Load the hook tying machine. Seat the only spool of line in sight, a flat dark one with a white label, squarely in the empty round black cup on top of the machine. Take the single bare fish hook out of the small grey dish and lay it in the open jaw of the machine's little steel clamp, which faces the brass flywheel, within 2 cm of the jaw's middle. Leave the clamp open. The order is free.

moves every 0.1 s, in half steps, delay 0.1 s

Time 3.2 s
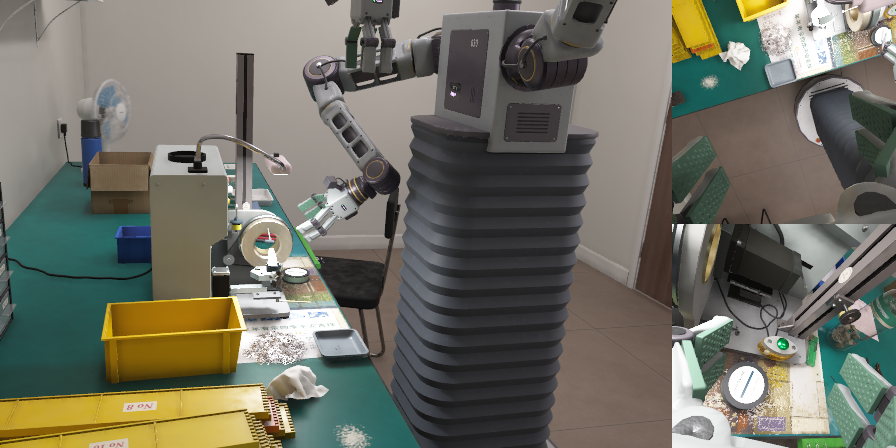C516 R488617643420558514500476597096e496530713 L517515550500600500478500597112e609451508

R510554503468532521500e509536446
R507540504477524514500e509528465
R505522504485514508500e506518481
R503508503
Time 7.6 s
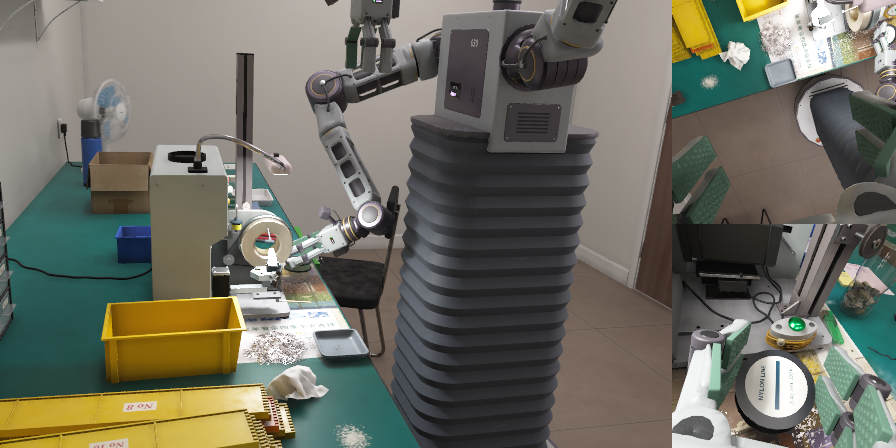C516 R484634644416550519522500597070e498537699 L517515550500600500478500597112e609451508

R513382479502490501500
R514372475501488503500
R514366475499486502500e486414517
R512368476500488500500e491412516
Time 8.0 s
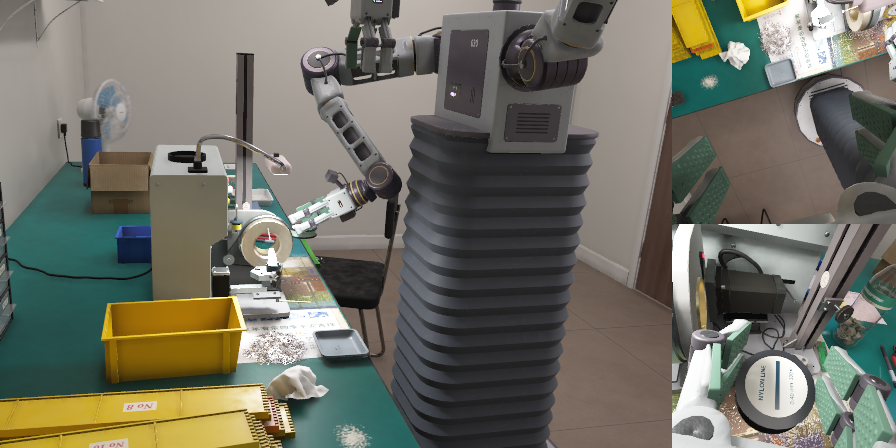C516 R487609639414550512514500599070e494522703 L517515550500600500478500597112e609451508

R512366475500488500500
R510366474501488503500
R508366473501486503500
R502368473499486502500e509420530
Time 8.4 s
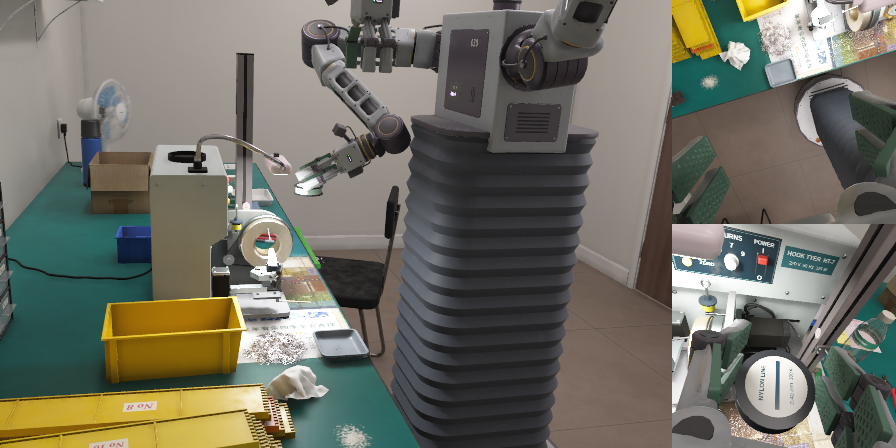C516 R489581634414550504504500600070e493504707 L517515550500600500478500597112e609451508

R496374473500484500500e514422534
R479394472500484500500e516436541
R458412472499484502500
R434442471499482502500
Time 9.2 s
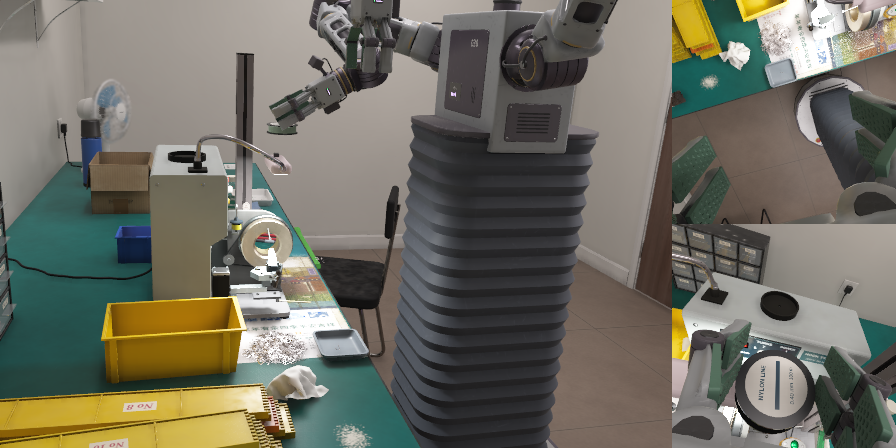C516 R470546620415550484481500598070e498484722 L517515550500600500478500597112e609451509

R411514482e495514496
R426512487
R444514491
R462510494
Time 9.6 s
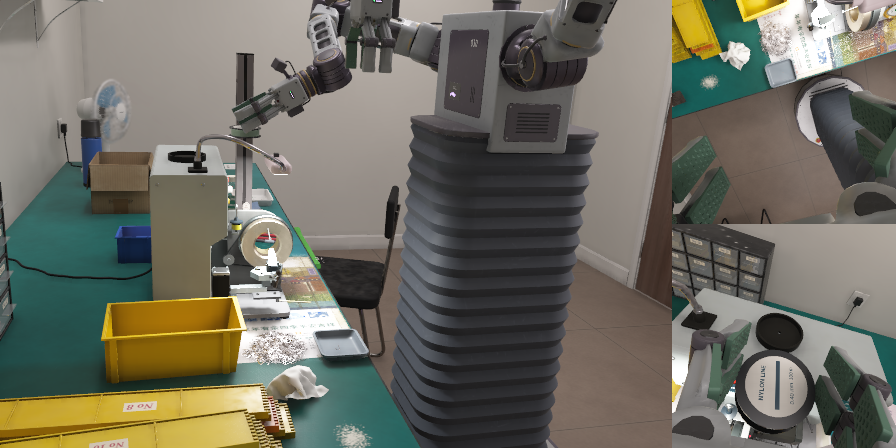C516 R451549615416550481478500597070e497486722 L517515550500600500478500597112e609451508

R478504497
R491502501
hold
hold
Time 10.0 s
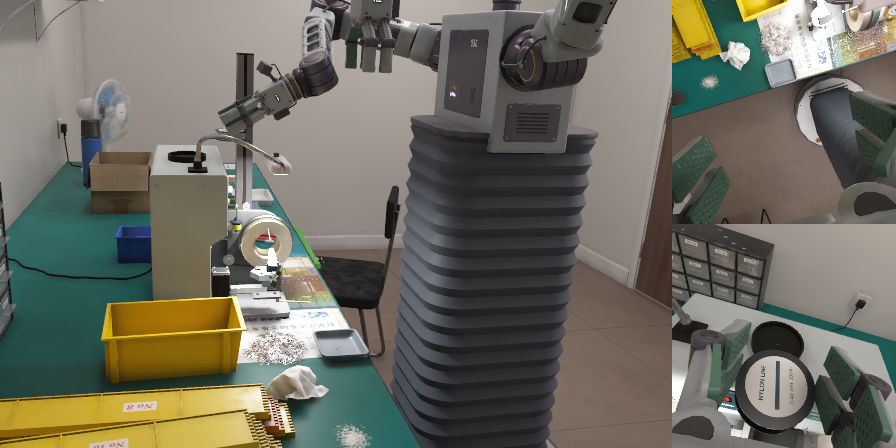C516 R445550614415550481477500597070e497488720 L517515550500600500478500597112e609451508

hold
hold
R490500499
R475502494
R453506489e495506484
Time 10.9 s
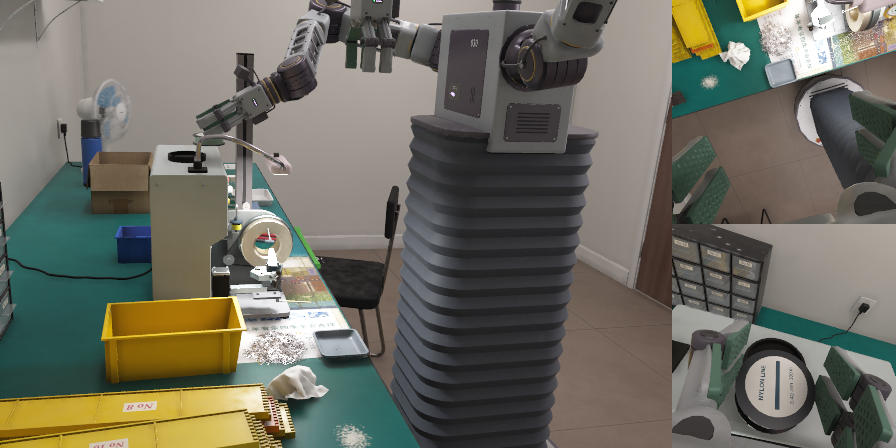C516 R431553610416550481478500598070e495490715 L517515550500600500478500597112e609451508

R462514494
R480516496500498500500
R492516499
R497516501
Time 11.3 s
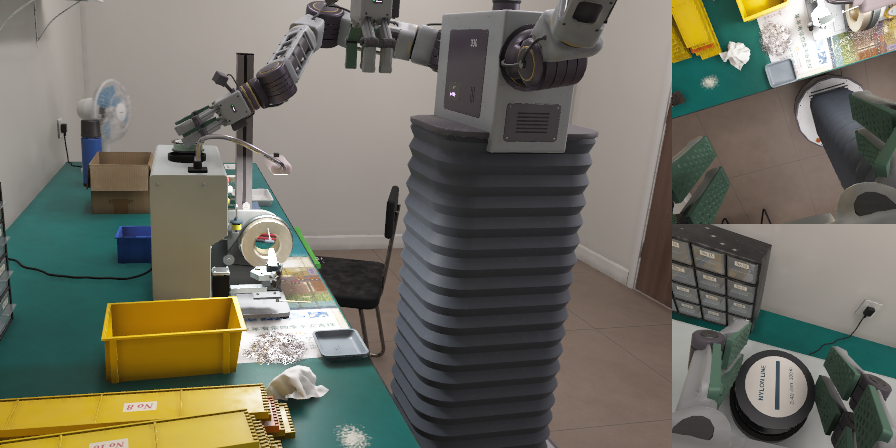C516 R421557608416550481477500597070e494493711 L517515550500600500478500597112e609451508

R501516504
R503512503
R501506503
hold
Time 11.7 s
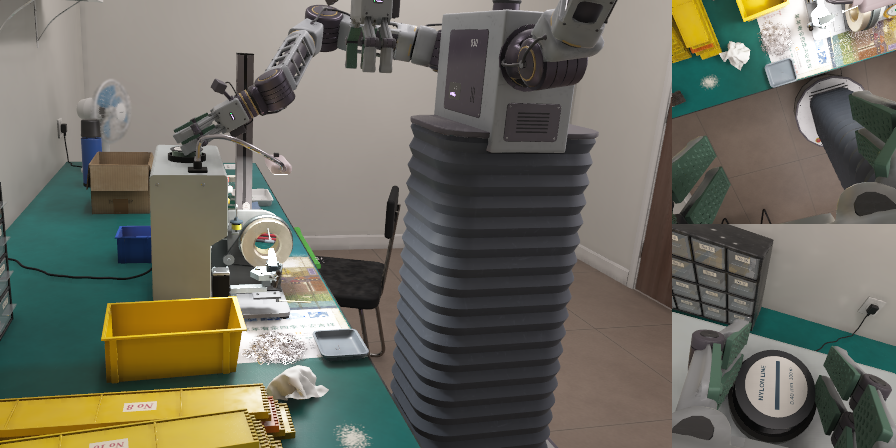C516 R421561608416550480477500597070e494495710 L517515550500600500478500597112e609451508

hold
hold
R503500503500500500520
hold
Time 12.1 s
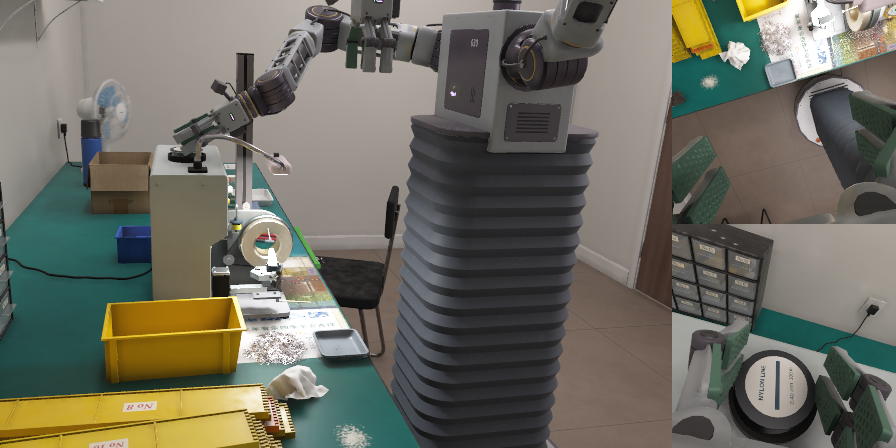C516 R421561608416550480477500597070e494496710 L517515550500600500478500597112e609451508

hold
R501496503
hold
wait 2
R503492503
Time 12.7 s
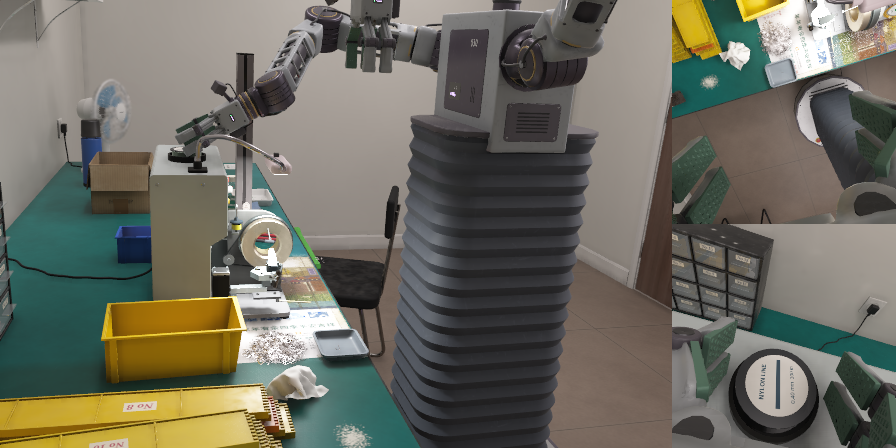C516 R421561608416550480477500597090e494496710 L517515550500600500478500597112e609451508

R505486504
R511474506
R518464508
R536458513e506476514
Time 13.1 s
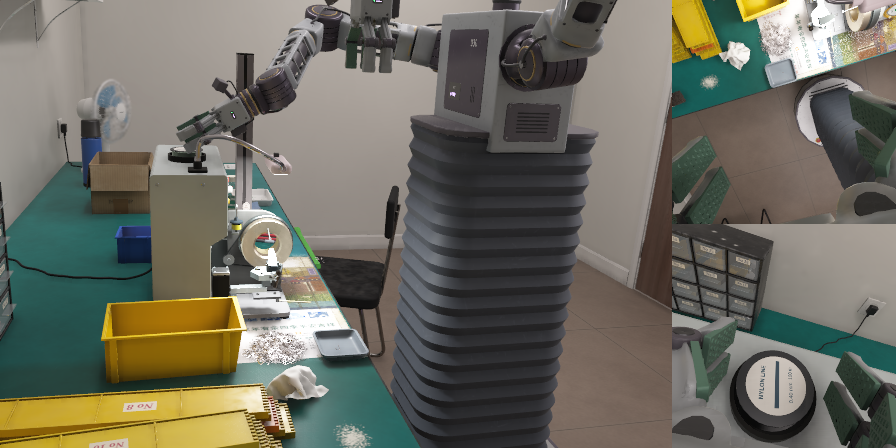C516 R422559608416550480477500597090e494494711 L517515550500600500478500597112e609451508

R557456520e509470524
R581454528e512470535
R598454535e514472540
R602458543501502496500e517472545
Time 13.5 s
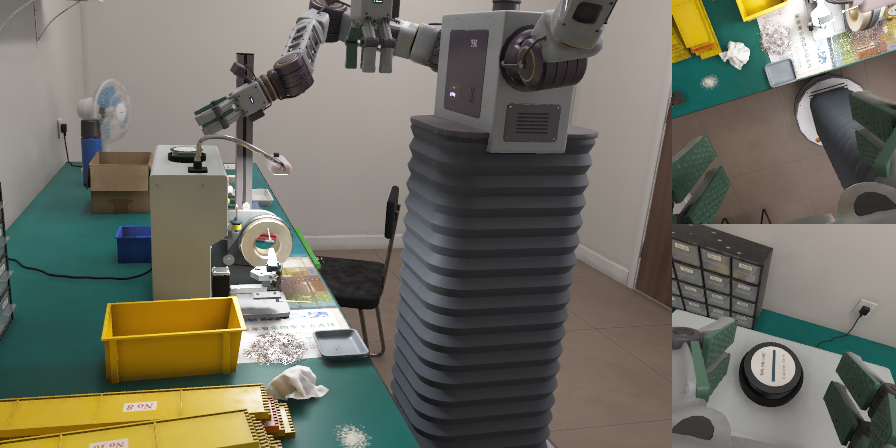C516 R434550612416550480477500597090e496488718 L517515550500600500478500597112e609451508

R599466550501502490500e521476553
R595470564503500484500e528476563
R593474576505500478500e535480574
R591474583506502475500e542484580
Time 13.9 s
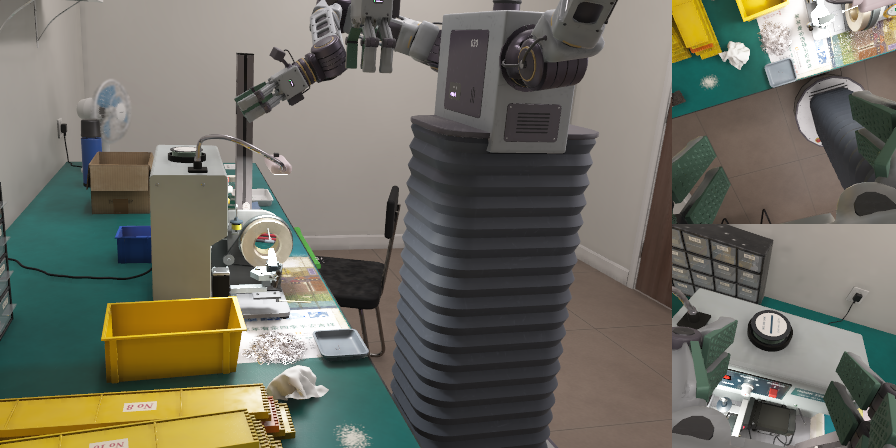C516 R455543623419555480477500597090e501482731 L517515550500600500478500597112e609451508

R592476586507502473500e547490582
R589478583507500473500e550496579
R583478577506500475500e550500573
R563482558506502481500
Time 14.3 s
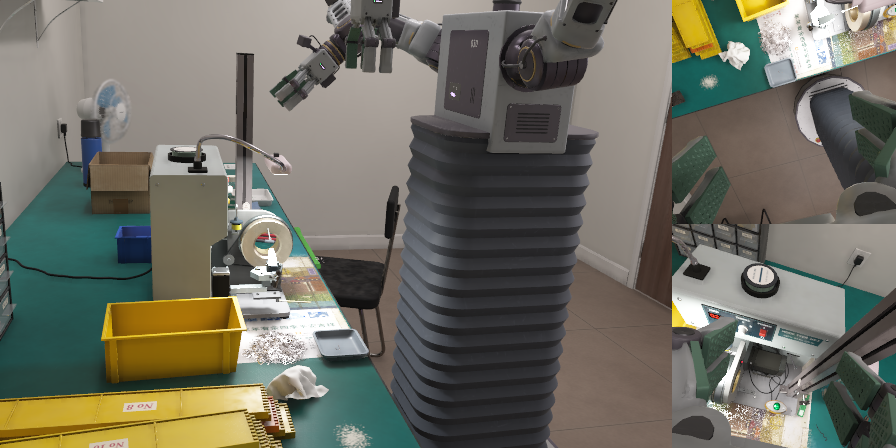C516 R474538640430570483477501597090e512480749 L517515550500600500478500597112e609451508

R539490536504502487500
R518496516
hold
hold
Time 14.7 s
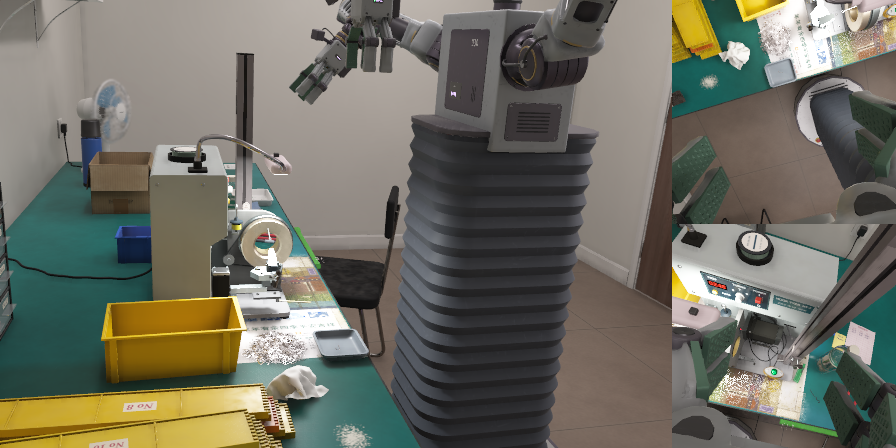C516 R484535649437576485477501597090e518480757 L517515551500600500478500597112e609451508

hold
R503496503
hold
Le492506498
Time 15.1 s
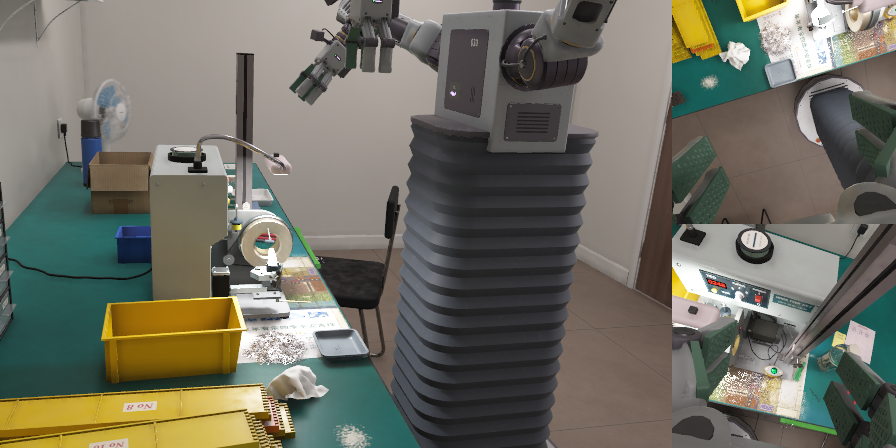C516 R484536649438577485478500597090e518480757 L517515550500600500478500597112e609451508

Le489516488
Le486522483
Le486522483
L504500493500496500460e492524485
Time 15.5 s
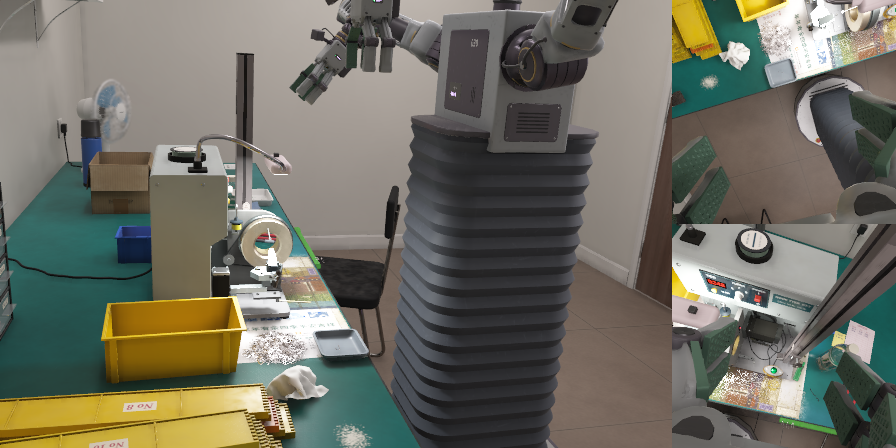C516 R484535649438577485478500597090e518480757 L517515551500600499478500597112e608454506

L507504477499488502460e502522486
L510512449497474503460e519528481
L515524414497458503460
L522542392499446502460
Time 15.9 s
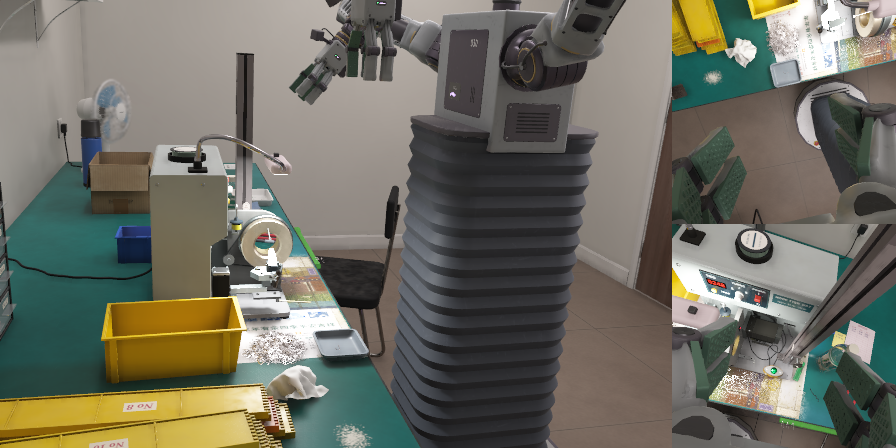C516 R483535649438577485478500597090e518480757 L517516545499600498468501595076e610460502

R503498499 L529556381499438502460
L530564392497440501465
L527562421496450499500
L524556443497460497500
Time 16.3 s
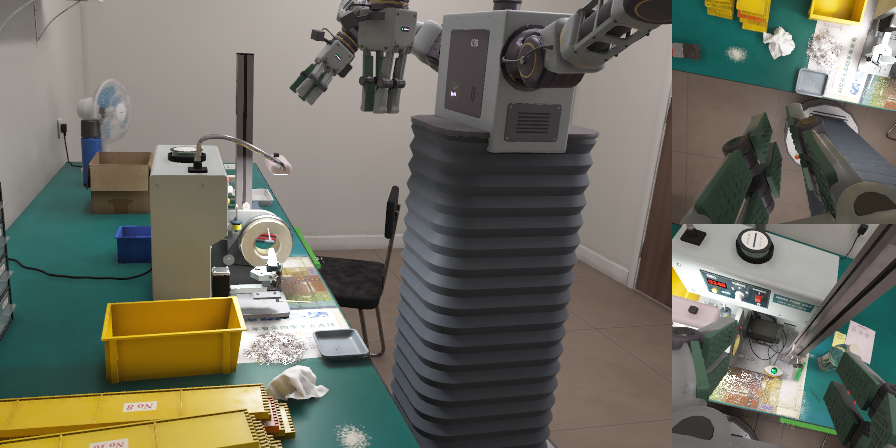C516 R484535649438577485477500597090e518481758 L523528520498600498431500573010e621478494

L521554454497464497500
L519554466497466495500
L519556474497470495500
L519556479497472495500e508506501
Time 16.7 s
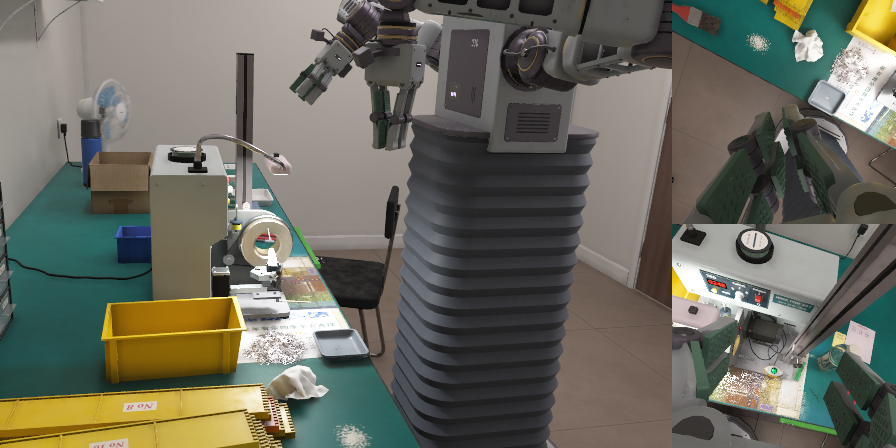C516 R484535649438577485478500597090e518481758 L526541509500600498414502550011e624493491

L519558479497472497500e508496502
L517584486497464495500
L513614498496456492500
L508616513494462492500
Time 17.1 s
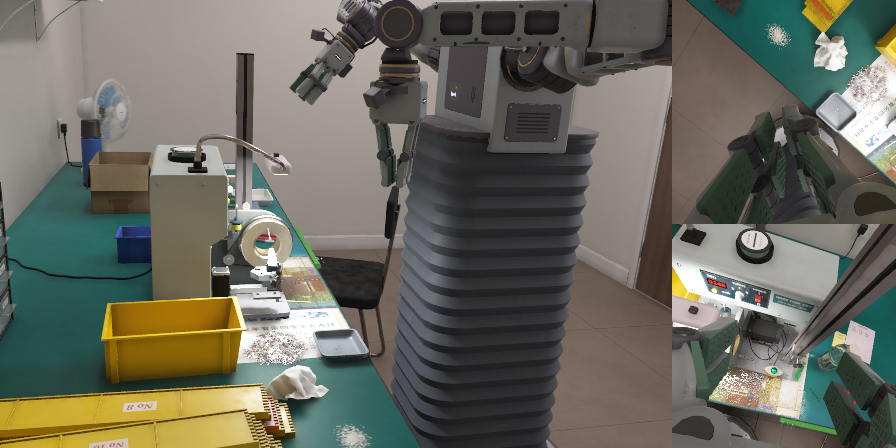C516 R484535649438577485478500597090e518481757 L529556504505600497404505528011e626493491

L500592525494472494500
L496576532493478496500e473616498
L492576539490478497500e467608504
L485580554486480498500e453604510
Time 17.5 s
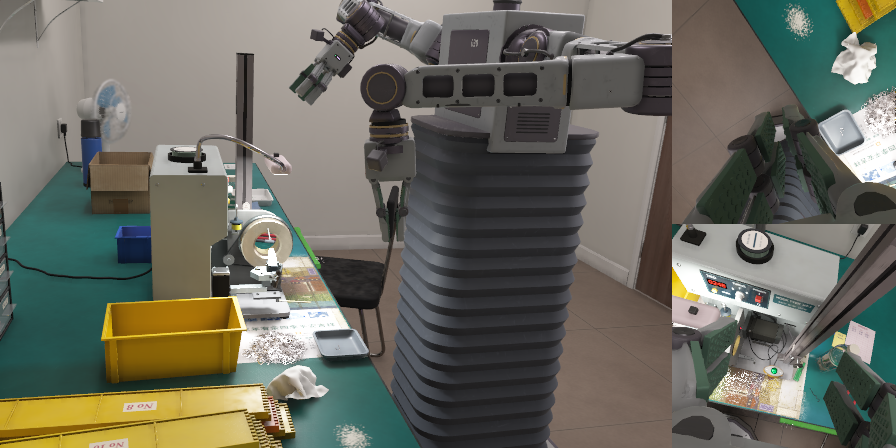C516 R483536649438577485478500597090e518481757 L529579508511599495401511504011e621513489

L479584567482482498500e441610519
L471578573477484501500
L466572580473488504500
L464570581472492510500
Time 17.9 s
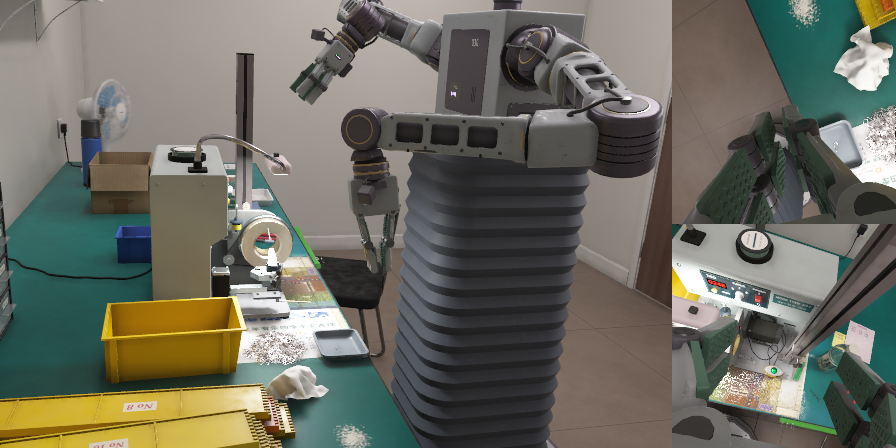C516 R484535649438577485478500597090e518480757 L525597520514598484402512488011e610535493

L463570578473494512500
L465580564477496512500
L468594547484498510500
L475604532492500506500e465544537
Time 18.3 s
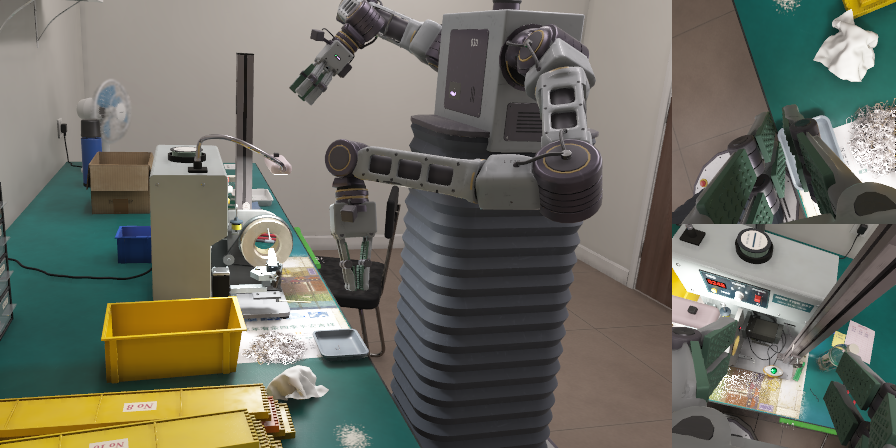C516 R483535649438577485478500597090e518480757 L516614535510594467402503481011e597554503

L478606522e466530529
L483588514
L489558509
L494530505
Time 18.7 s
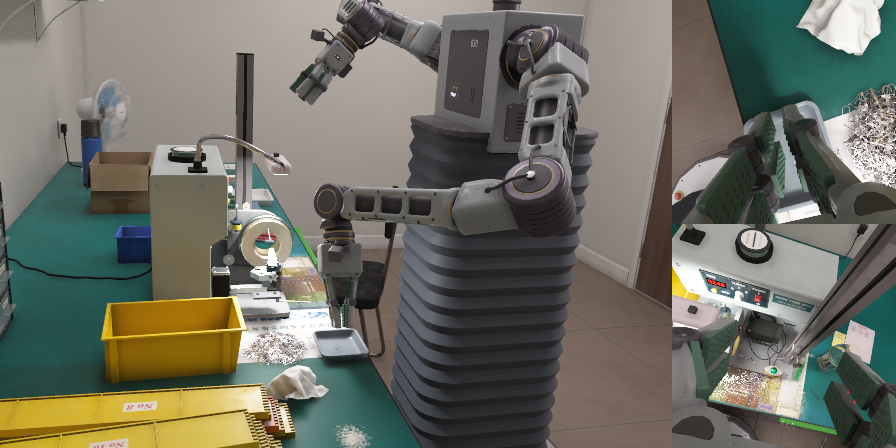C516 R483536649438577485478500597090e518481757 L511636541508592463402501480011e590562511

L499510502
hold
hold
hold
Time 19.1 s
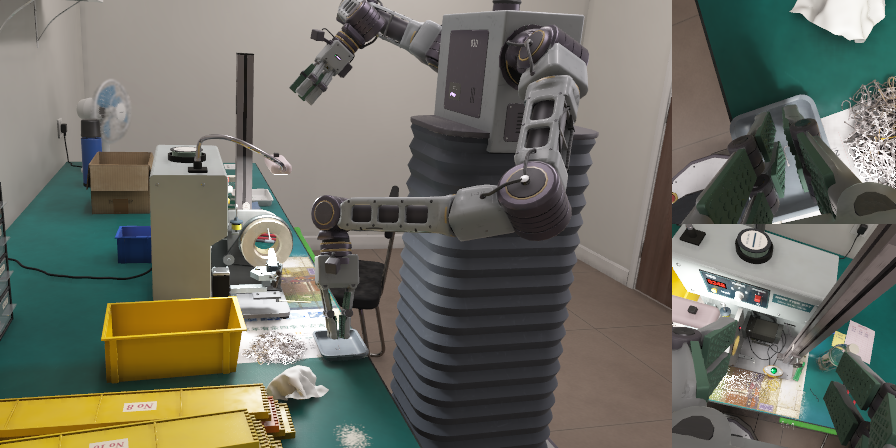C516 R484535649438577485478500597090e518481757 L510640541508593463402500480011e589564512

hold
hold
L504494501
hold
hold
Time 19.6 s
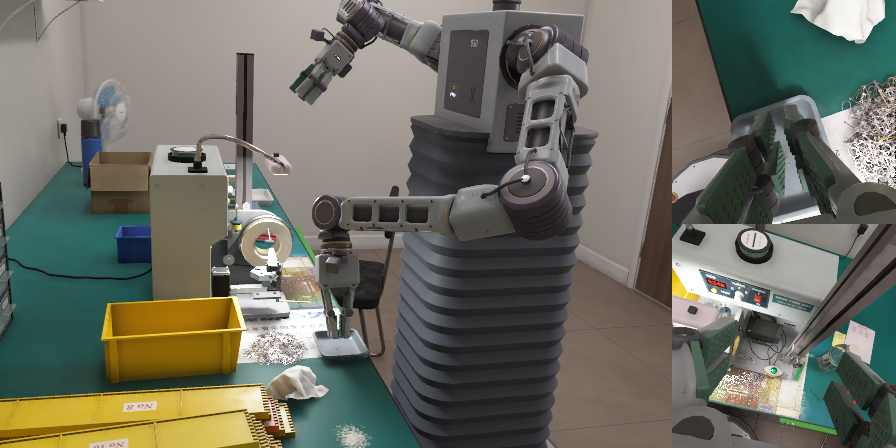C516 R483536649438577485478500597090e518481757 L510640541507593463402500480011e590563512

hold
L499506502500498500500
L499516504500494500500
L501522504500494500500
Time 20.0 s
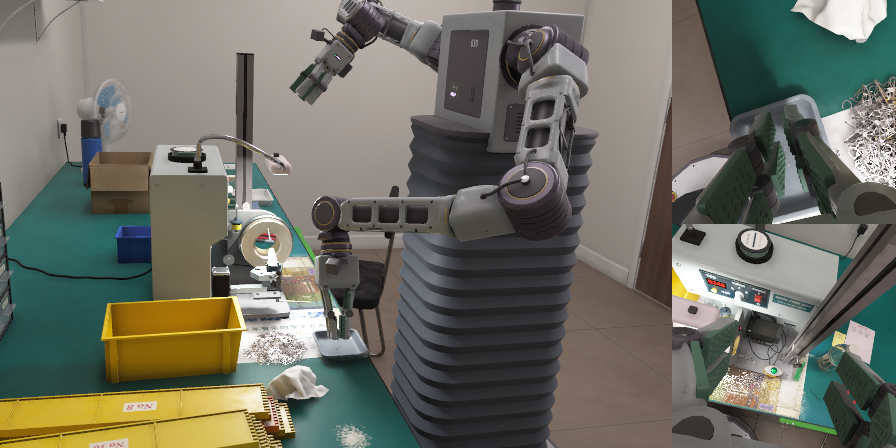C516 R484535649438577485478500597090e518481757 L510641541508593463402500479011e589564512

L501522504
L502518501
L502512501
L502508501
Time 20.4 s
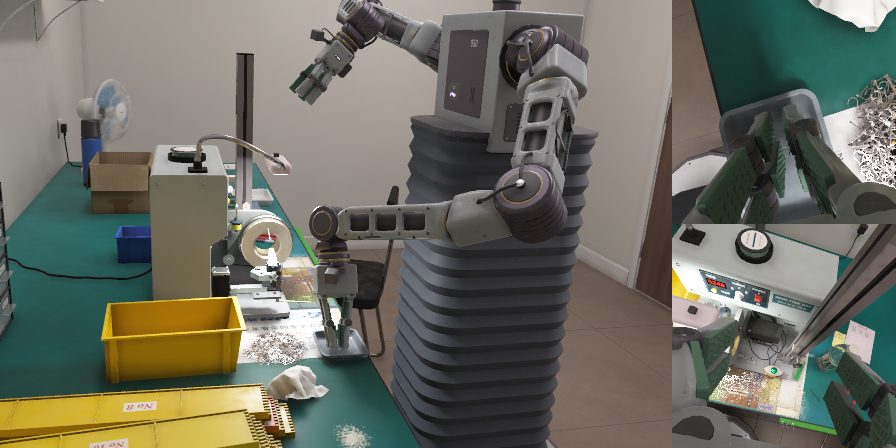C516 R483536649438577485478500597090e518481757 L510646542509593464403500477011e588566514

L502506501
hold
hold
hold
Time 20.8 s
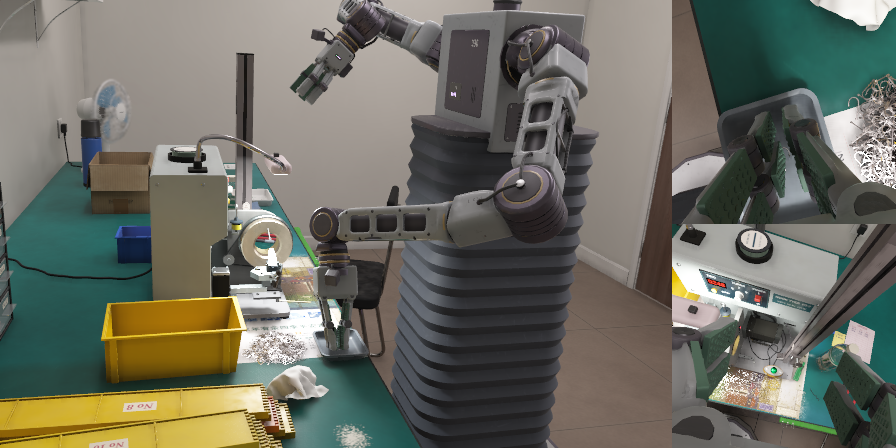C516 R484535649438577485478500597090e518481757 L510647542508593464403500477011e588566514

L502502501
L502500501
L504500501
L508500502
L510500503
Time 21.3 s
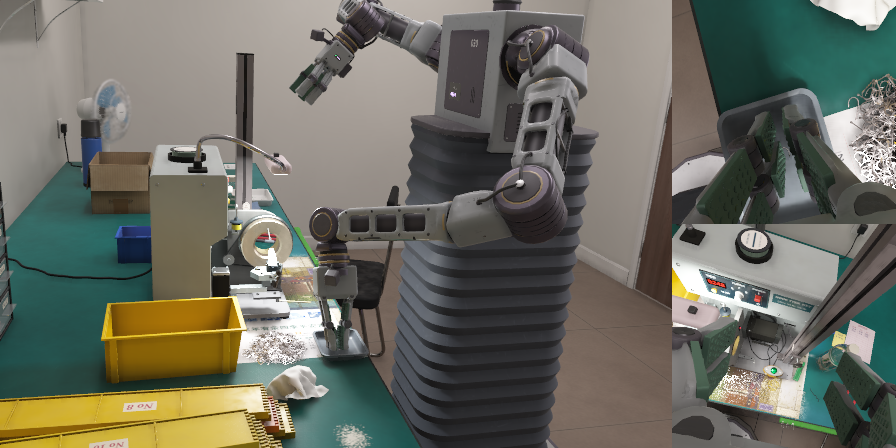C516 R483536649438577485478500597090e518481757 L510647542509593464403500477011e588566514

L510500501
L508500501
hold
hold
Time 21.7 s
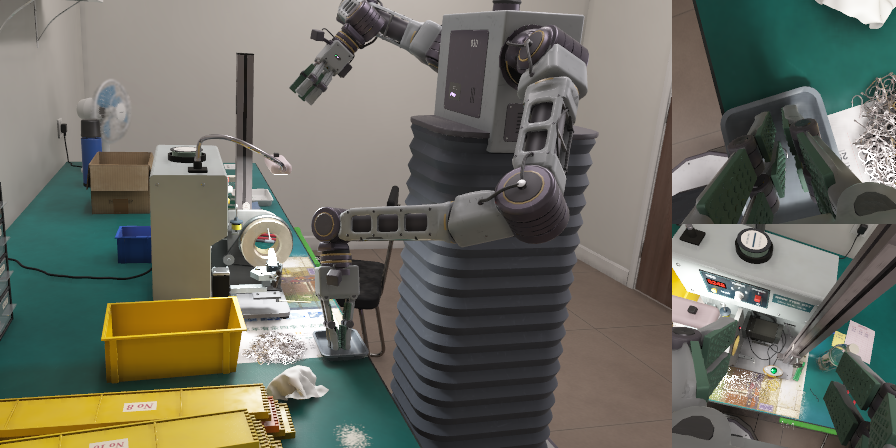C516 R484535649438577485478500597090e518481757 L511647542508593464403500477011e589566514

L514500502500500500489
L523498505
L522498505
L514500502
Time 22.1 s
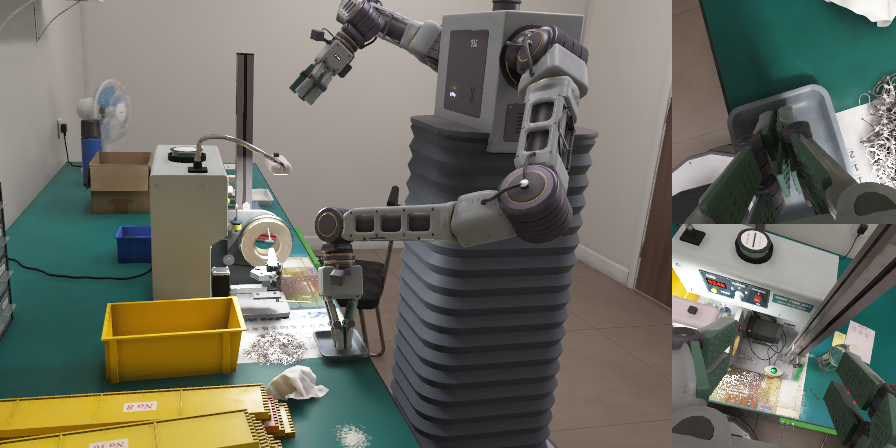C516 R483536649438577485478500597090e518481757 L513646543508593464403500477000e591565513

L508498501
L504498501
L502498501
hold
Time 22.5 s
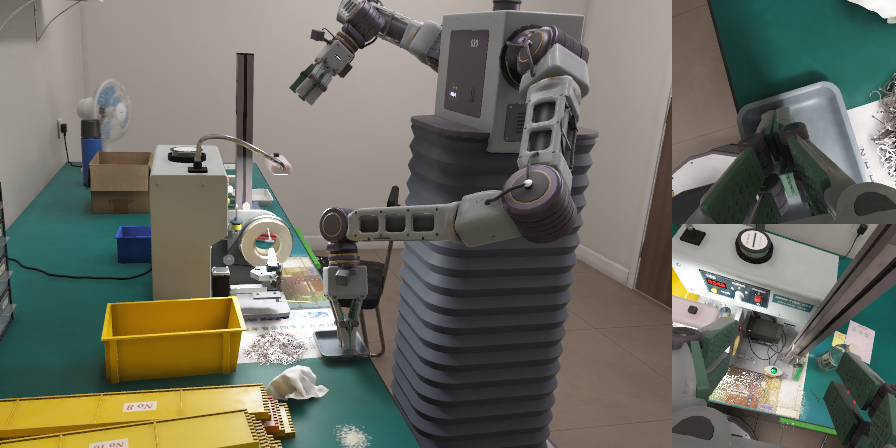C516 R484535649438577485478500597090e518481757 L514647543508593464403500477000e592565513

hold
L503492499
L503484499500500500510
L500474494500500500511
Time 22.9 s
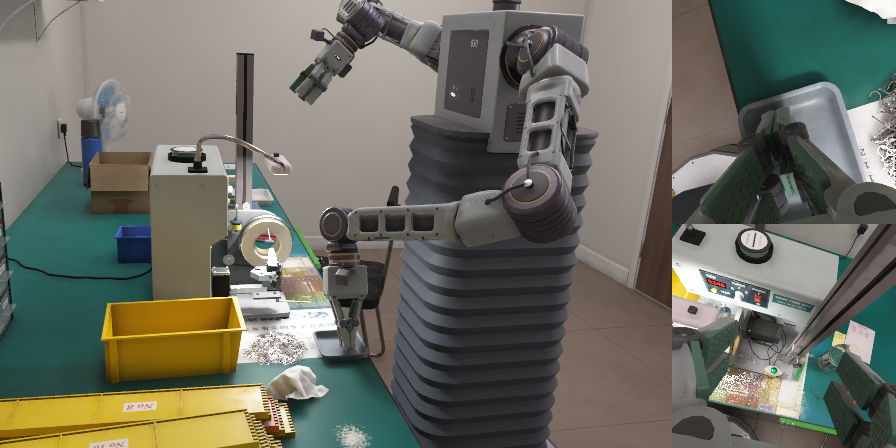C516 R484536649438577485478500597090e518481757 L515646543508593464403500477000e592565512

L497470489
L497472489
L499478491
L500486494
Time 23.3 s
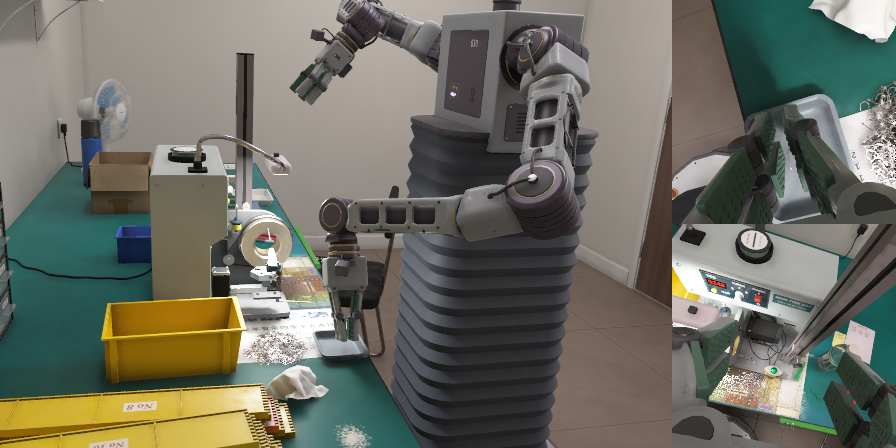C516 R484535649438577485478500597090e518481757 L514641541508593464403500477011e592563510

hold
hold
hold
L498504508498502499500
L494512513498504499500
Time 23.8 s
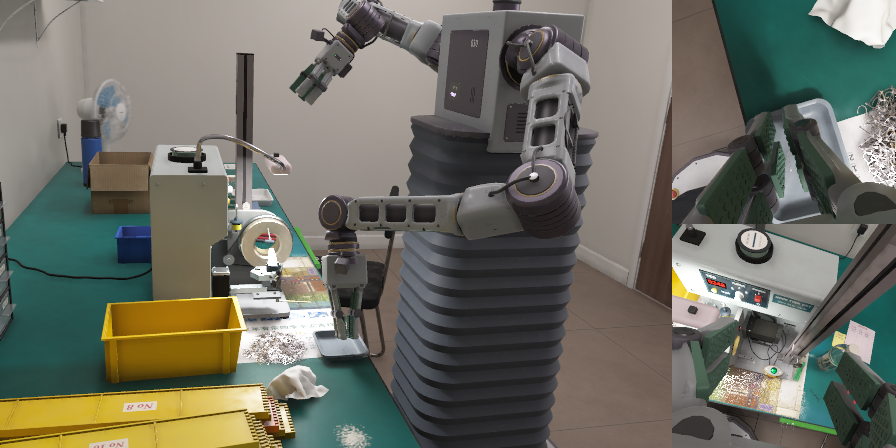C516 R484535649438577485478500597090e518481757 L514640540508593464403500477011e592562510

L496518513500504500500
L497520510
L501518504500502500500
L502514501
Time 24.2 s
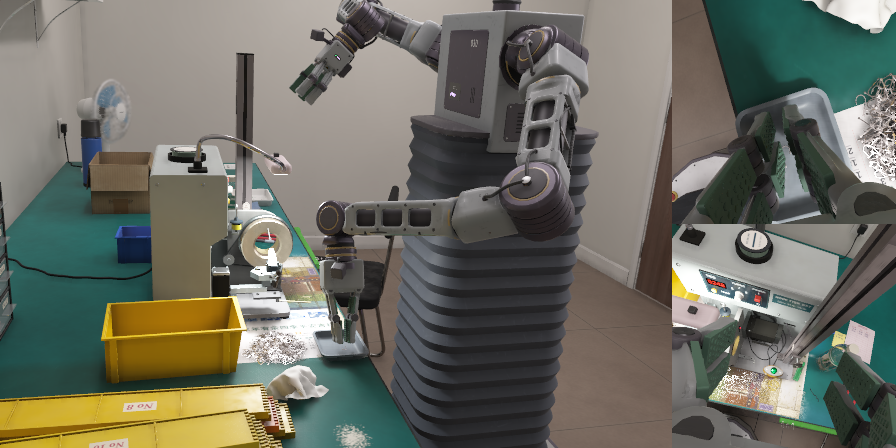C516 R483536649438577485478500597090e518481757 L512644542508593463402500479011e590564512

L502510501
L502506501
L502502501
hold
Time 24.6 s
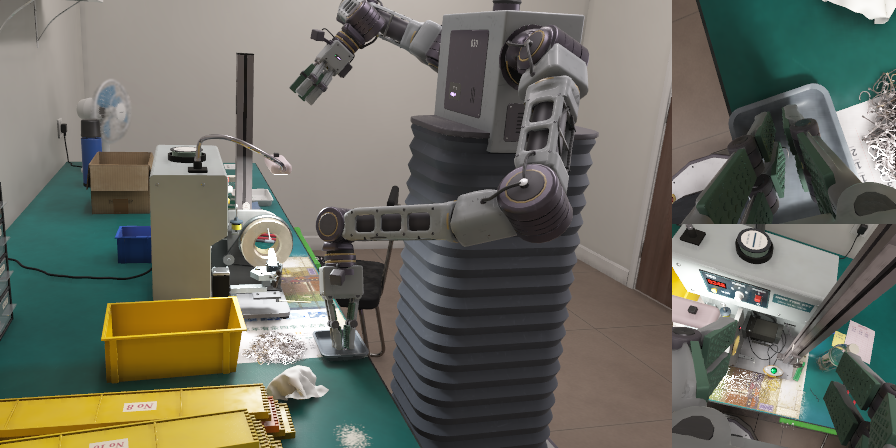C516 R484535649438577485478500597090e518481757 L512646542508593463402500480011e590565513

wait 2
L504500501
L506500502
L510500503
L510500503
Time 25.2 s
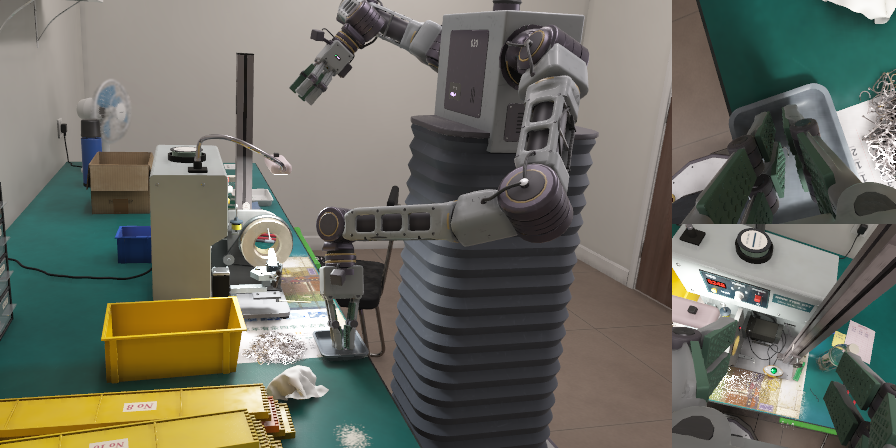C516 R483536649438577485478500597090e518481757 L513646542508593463402500480011e590565513

L510500501500500500500
hold
hold
hold
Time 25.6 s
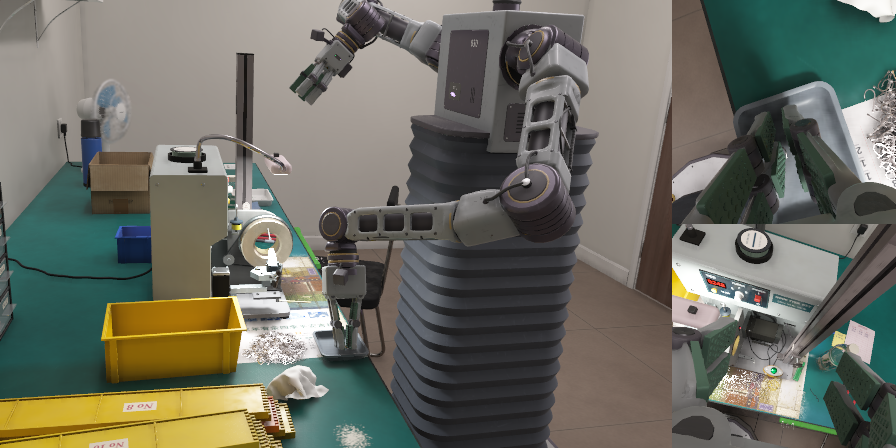C516 R484535649438577485478500597090e518481757 L514647543507593463402500480011e591565512

L514500502500500500489
L522498505
L522500503
L516498503
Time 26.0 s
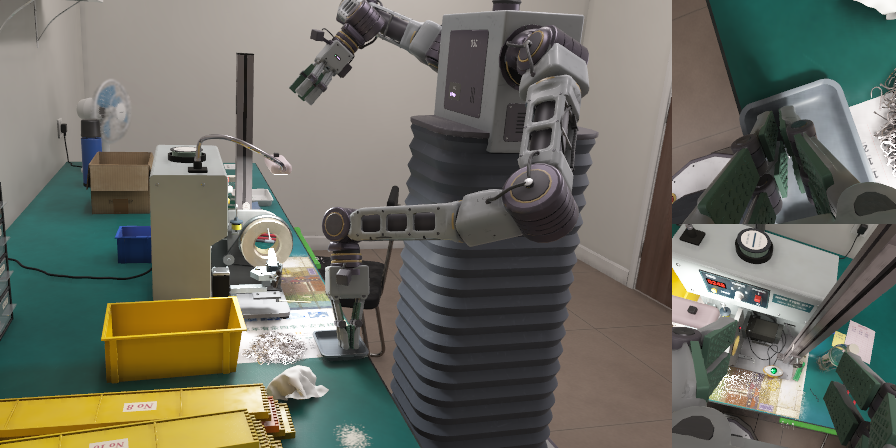C516 R483536649438577485478500597090e518481757 L516647543507593463402500480001e592564512

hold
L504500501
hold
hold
